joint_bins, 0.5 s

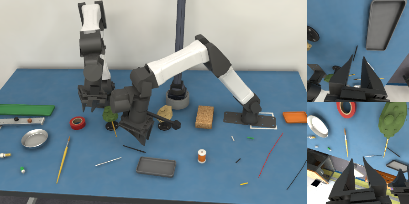R joints 21 -19 115 66 104 -13, 281 -270 150, 37 -12 -92, -48 83 -30, 28. L joints 53 36 67 68 80 -46, 320 -51 72, -5 -23 -97, 98 -18 -1, 28. Camera 1135 231 897, -76 -23 -61, -24 97 -6

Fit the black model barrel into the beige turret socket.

128 128 128 128 128 128 94 129 133 129 123 130 127 96
